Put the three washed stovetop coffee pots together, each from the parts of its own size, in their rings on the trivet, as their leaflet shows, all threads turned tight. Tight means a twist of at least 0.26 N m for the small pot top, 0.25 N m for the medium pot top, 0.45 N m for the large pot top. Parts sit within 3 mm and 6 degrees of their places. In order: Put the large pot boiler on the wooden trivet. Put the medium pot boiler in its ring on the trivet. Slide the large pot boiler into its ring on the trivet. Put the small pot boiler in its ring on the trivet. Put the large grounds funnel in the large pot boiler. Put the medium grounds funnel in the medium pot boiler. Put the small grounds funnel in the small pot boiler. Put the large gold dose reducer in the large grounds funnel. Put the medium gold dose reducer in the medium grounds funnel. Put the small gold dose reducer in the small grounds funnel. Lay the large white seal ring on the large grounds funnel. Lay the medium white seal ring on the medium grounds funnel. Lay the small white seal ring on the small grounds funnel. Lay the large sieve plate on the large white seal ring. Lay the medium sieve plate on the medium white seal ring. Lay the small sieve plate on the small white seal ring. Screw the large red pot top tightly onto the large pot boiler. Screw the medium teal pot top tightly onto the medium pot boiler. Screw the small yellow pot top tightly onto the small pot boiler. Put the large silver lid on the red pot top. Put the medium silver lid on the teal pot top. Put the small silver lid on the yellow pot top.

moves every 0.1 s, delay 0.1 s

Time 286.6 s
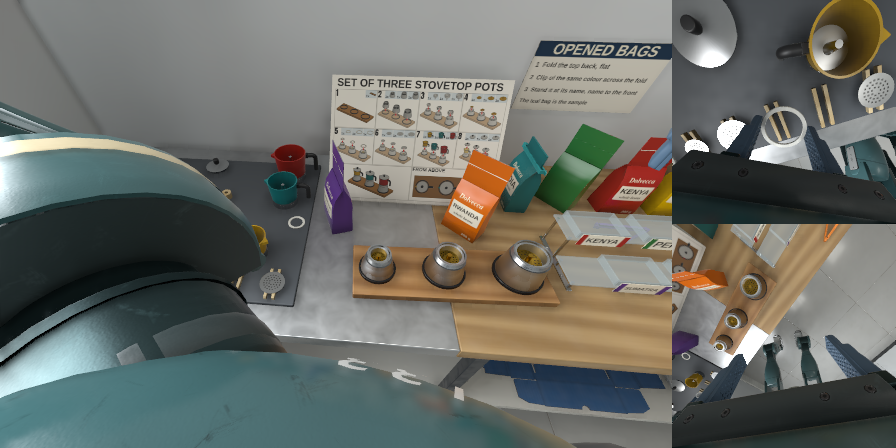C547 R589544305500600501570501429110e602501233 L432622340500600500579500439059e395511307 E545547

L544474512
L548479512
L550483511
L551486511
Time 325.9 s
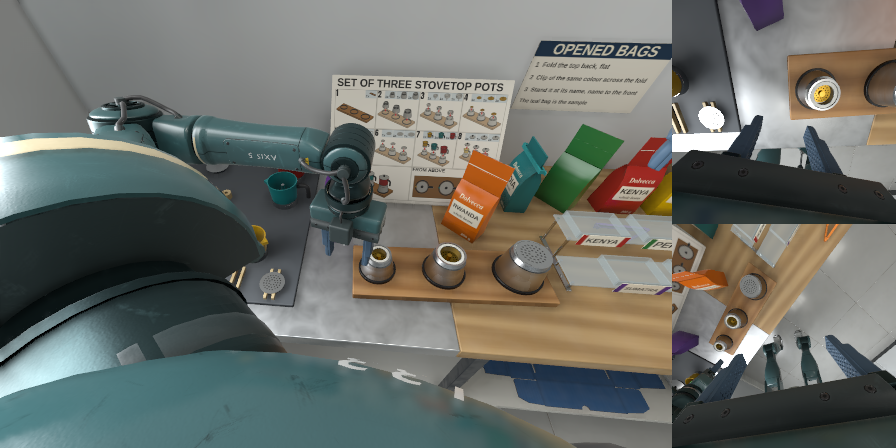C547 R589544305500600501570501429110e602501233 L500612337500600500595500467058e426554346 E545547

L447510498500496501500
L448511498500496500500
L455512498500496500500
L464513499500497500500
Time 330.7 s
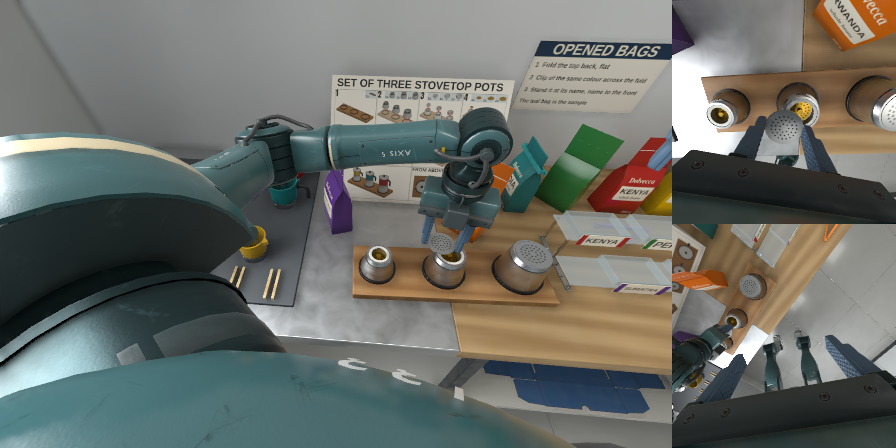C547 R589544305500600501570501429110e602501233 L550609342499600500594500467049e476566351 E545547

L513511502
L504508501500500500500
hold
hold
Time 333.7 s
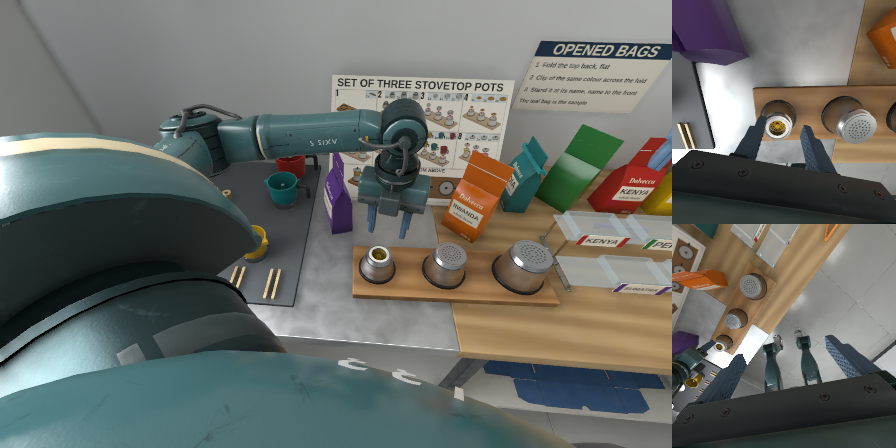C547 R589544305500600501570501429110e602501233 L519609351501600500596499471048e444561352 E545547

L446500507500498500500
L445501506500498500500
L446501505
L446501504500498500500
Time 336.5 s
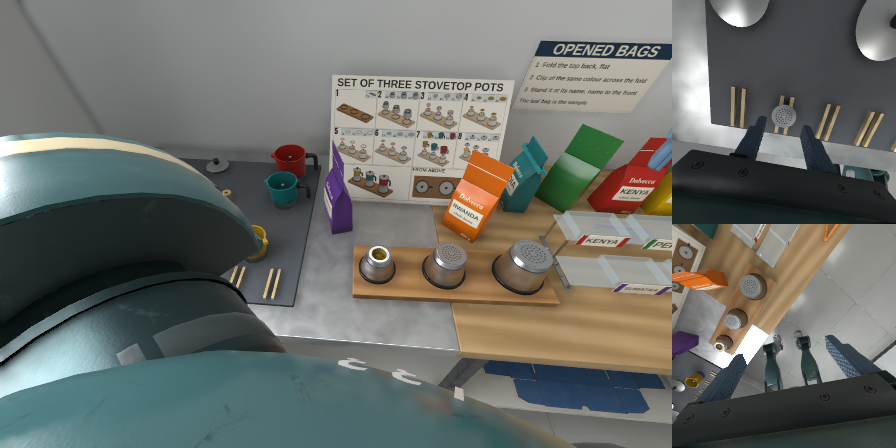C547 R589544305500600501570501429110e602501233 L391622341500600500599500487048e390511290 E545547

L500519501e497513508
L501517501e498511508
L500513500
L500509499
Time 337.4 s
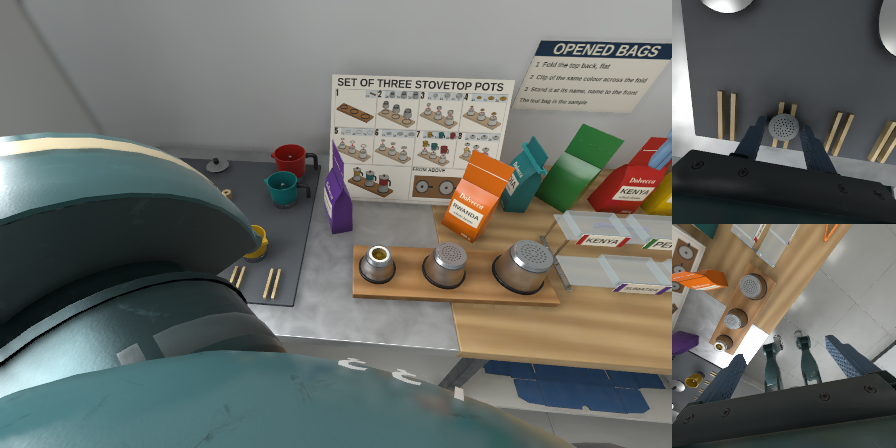C547 R589544305500600501570501429110e602501233 L391631341500600500599500487048e389517295 E545547

hold
L500500500500500500495
hold
L500500500500500500495
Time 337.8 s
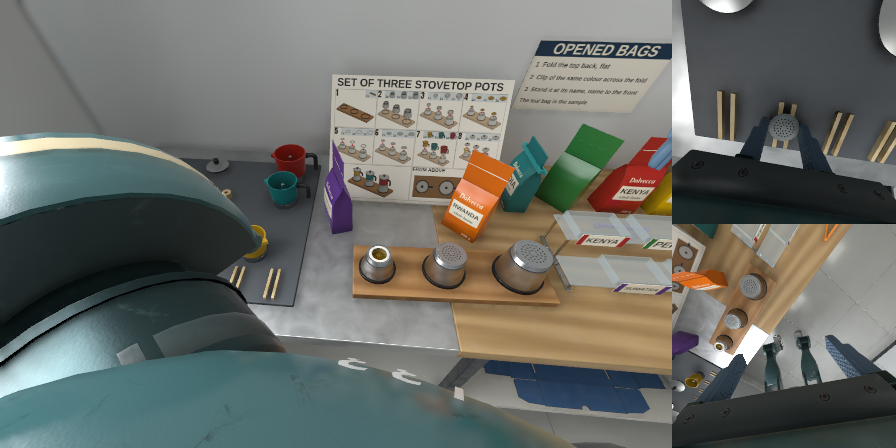C547 R589544305500600501570501429110e602501233 L391631341500600500599500487040e389517295 E545547

hold
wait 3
L504493502
L510485504
L523482508499501500500
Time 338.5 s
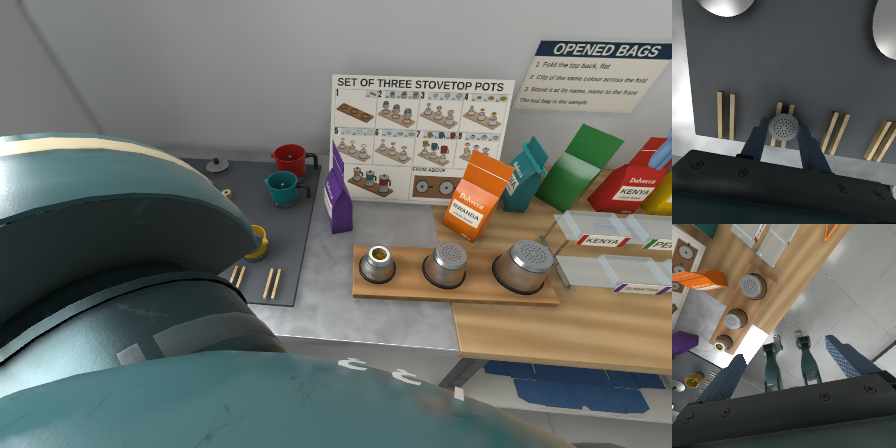C547 R589544305500600501570501429110e602501233 L392629342500600500599500487040e390516295 E545547

L535482513e505491508
L544484515500502499500e505495511
L547486515e505497514
L549488514500502499500e505500517
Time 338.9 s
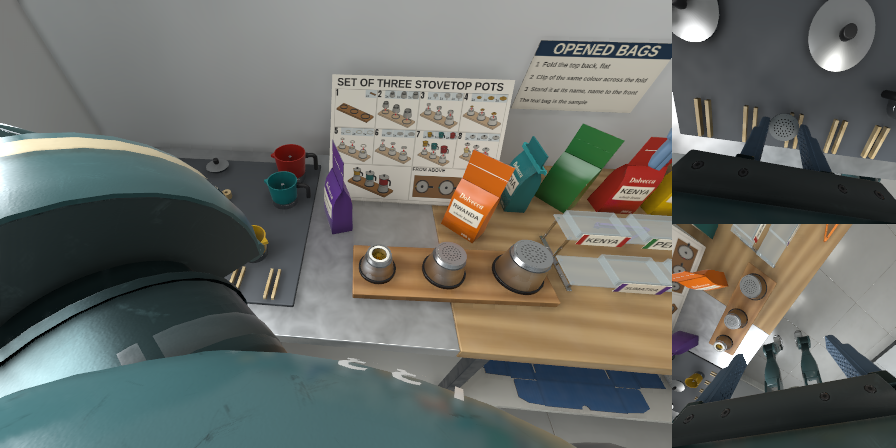C547 R589544305500600501570501429110e602501233 L407622347500600500599500485040e392512298 E545547

L550489513e505504519
L550490511500502500500e504506519
L550490509e505511522
L551491508500502499500
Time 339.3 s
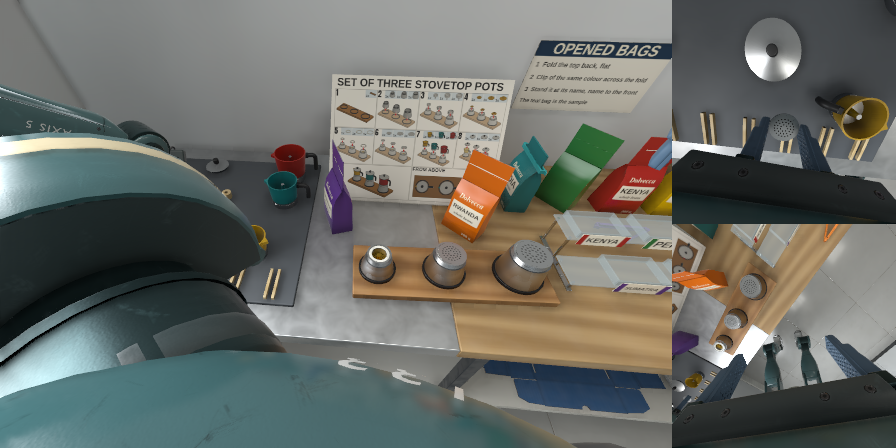C547 R589544305500600501570501429110e602501233 L428617353499600500598501482040e394513306 E545547

L552492507
L552492504499502500500
L552492503500502500500
L552493501500502499500
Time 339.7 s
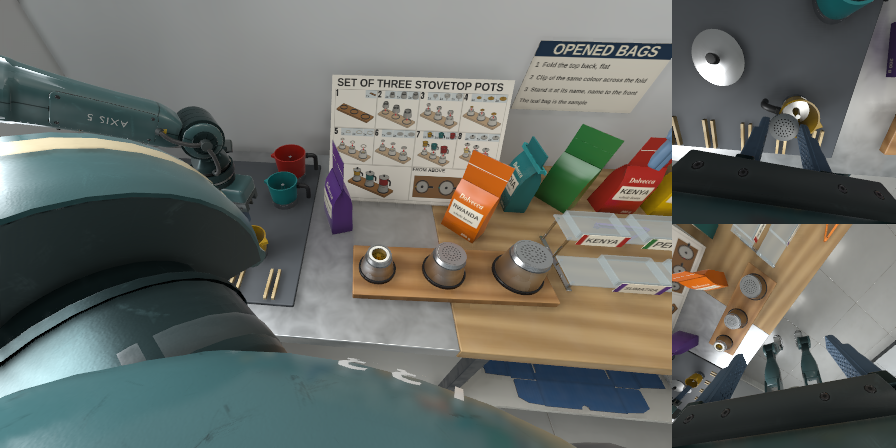C547 R589544305500600501570501429110e602501233 L450614355500600500598500480040e397520317 E545547

L551494499
L552494497500502500500
L552495496500502500500
L552495494500502500500
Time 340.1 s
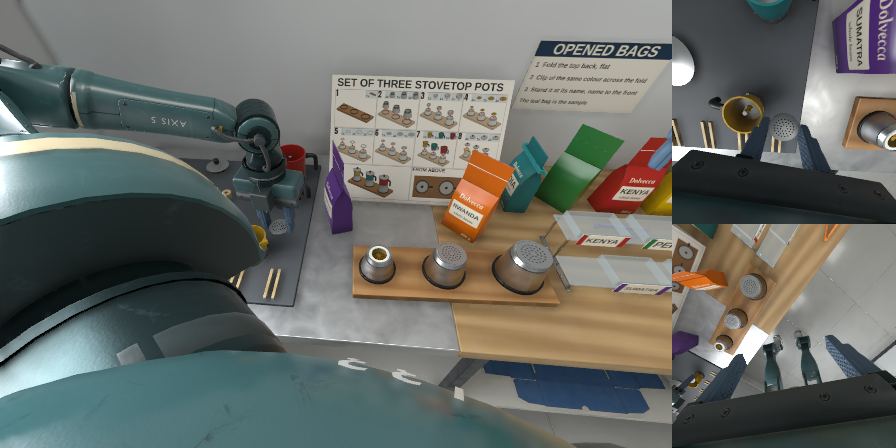C547 R589544305500600501570501429110e602501233 L475611354500600500597500477040e406535334 E545547

L551496493500502500500
L551497491
L552498489499502499500
L551500488e546527522
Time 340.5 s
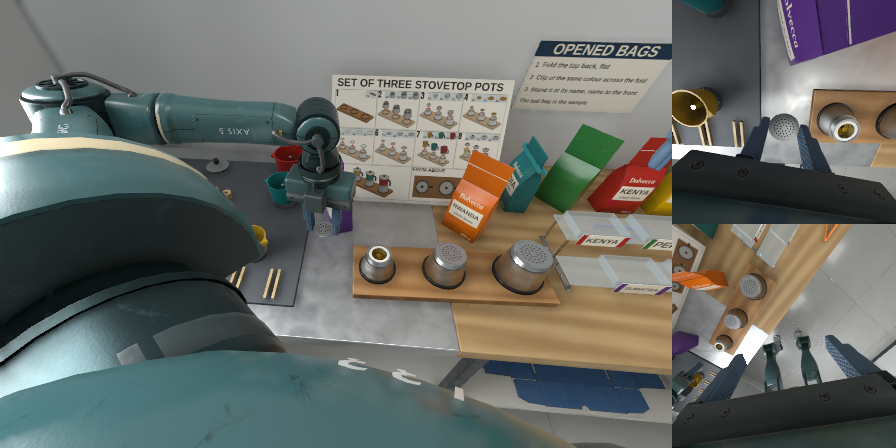C547 R589544305500600501570501429110e602501233 L497609351500600500597500474040e423551346 E545547

L549501487500502500500
L543503487
L535506488500501500500
L522509492500501499500
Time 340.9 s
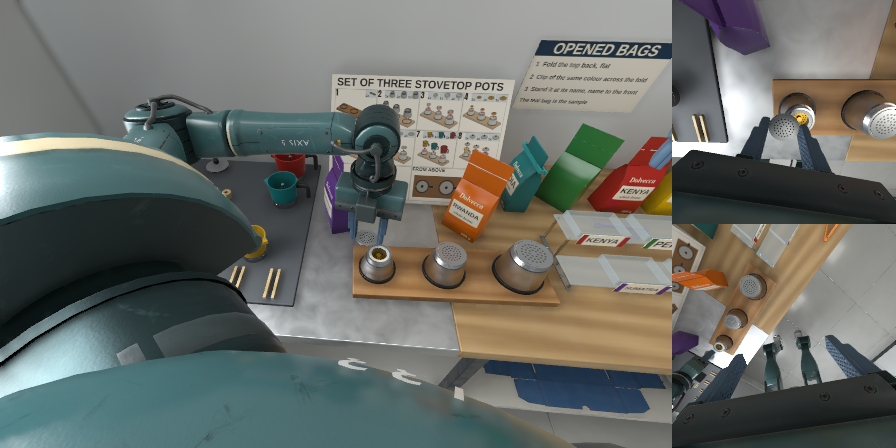C547 R589544305500600501570501429110e602501233 L514610346500600500596500473040e438558351 E545547

L511511496
L504507498
hold
L500500500
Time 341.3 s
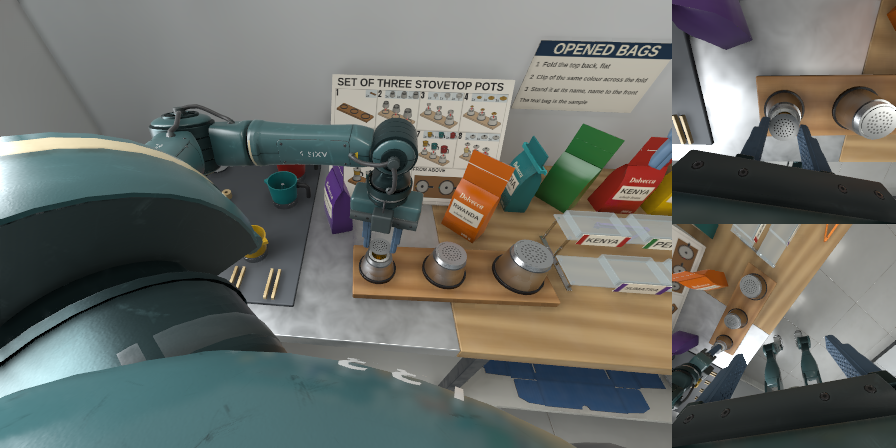C547 R589544305500600501570501429110e602501233 L519613344500600500596500472040e444561352 E545547

hold
L500501500
L501504500
L502508500
L501509500
L501508500
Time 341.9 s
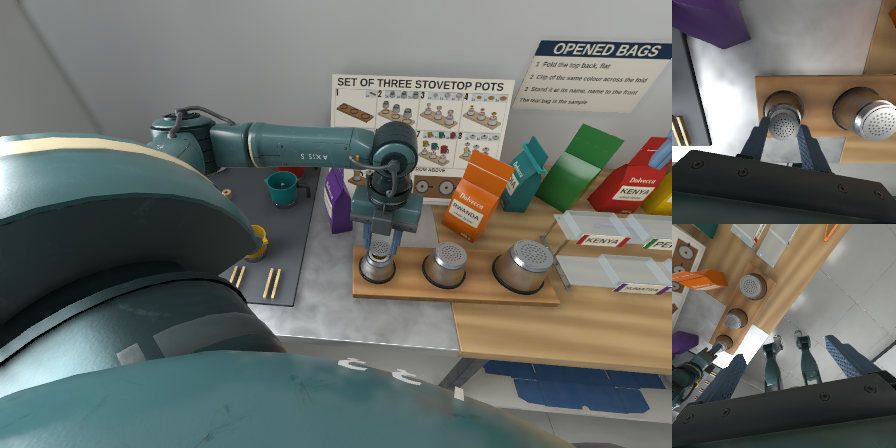C547 R589544305500600501570501429110e602501233 L519616345500600500596500472040e444562352 E545547

L500506500
L500504500
L500502500
L500501500500500500510
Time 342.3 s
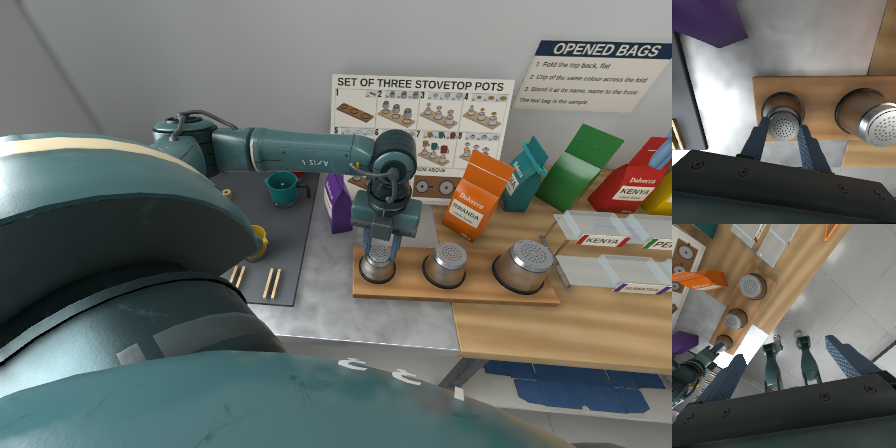C547 R589544305500600501570501429110e602501233 L519618345500600500596500472040e444563351 E545547

L500500499500500500503
L500500500
hold
L499500501
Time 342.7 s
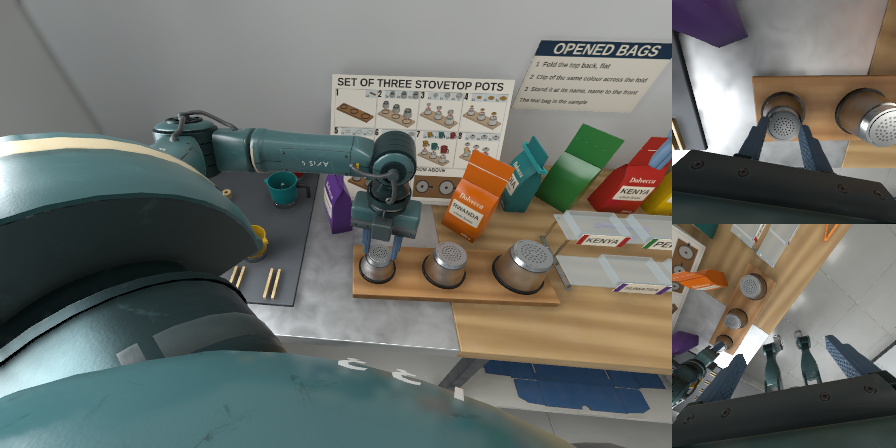C547 R589544305500600501570501429110e602501233 L519618344500600500596500472043e444563351 E545547

L498500500
L498500500
hold
hold
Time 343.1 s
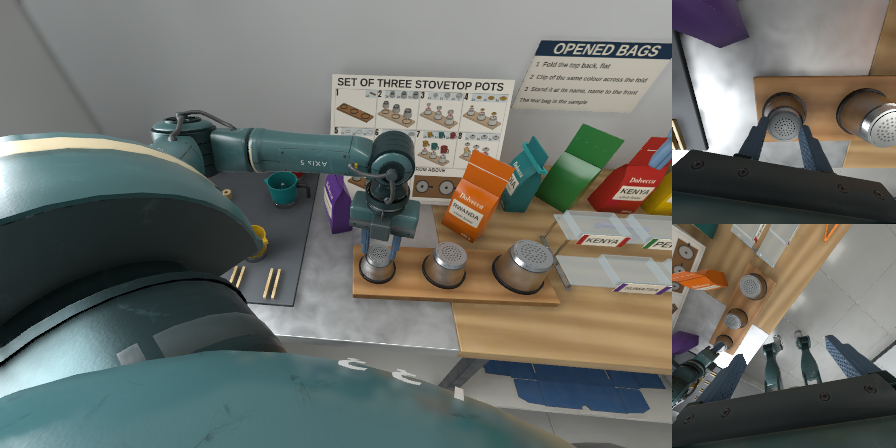C547 R589544305500600501570501429110e602501233 L519618345500600500596500472043e444563351 E545547

hold
L497491501
L492481503500501500500
L478476508500503500500
L464477514500504501540
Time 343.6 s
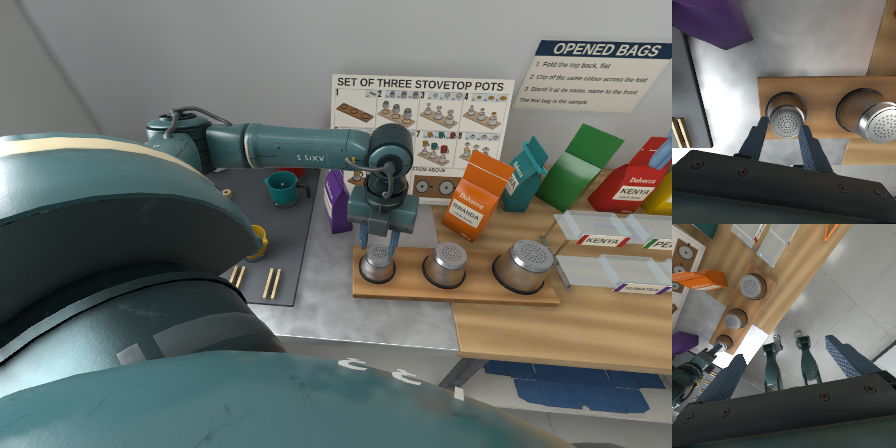C547 R589544305500600501570501429110e602501233 L516613346501600500596499471043e439559351 E545547

L456481519500505500540
L453485523500507500540
L453488528500507500540
L454490531500507501534
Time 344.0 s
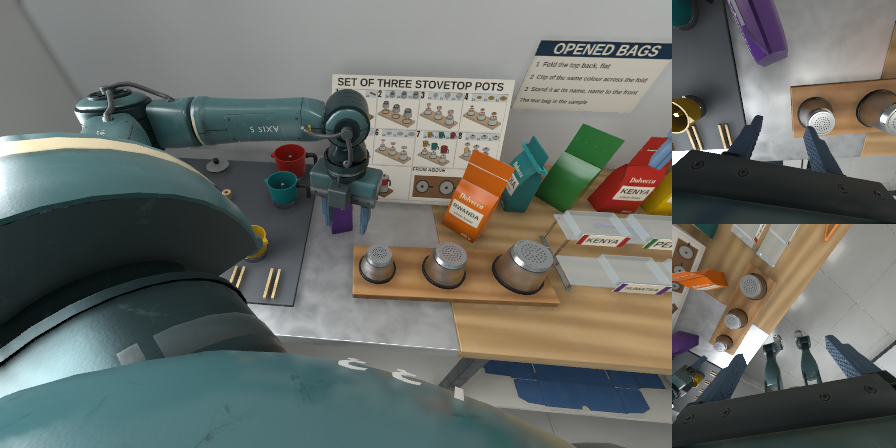C547 R589544305500600501570501429110e602501233 L497605354500600500593500462067e421548345 E545547

L458492535501507501500
L461494539501508500500
L464496543500508500500
L468496546500508501500
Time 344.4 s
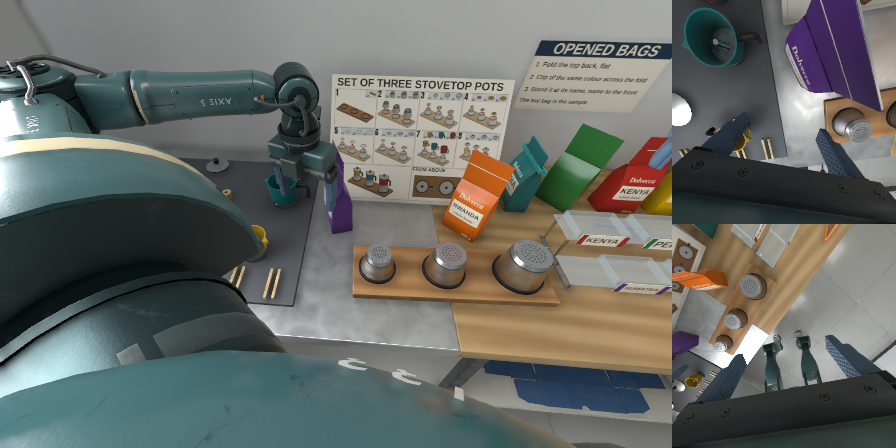C547 R589544305500600501570501429110e602501233 L480602370500600500588499453096e411540338 E545547

L474498549501508501500
L479499551501508500500
L485501553501508500500
L490503555501508501500
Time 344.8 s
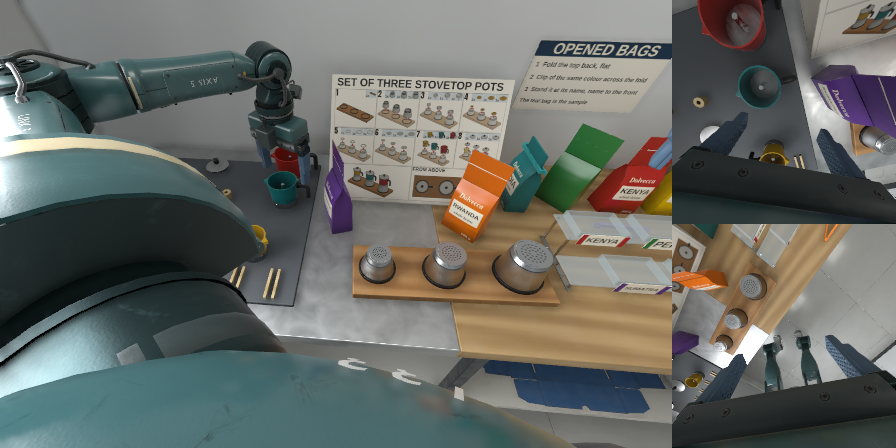C547 R589544305500600501570501429110e602501233 L470601388500600499583499444096e413541340 E545547

L495505556501507501500e535517522
L498506555501506501500
L501508549501506501500
L503511540501505501500
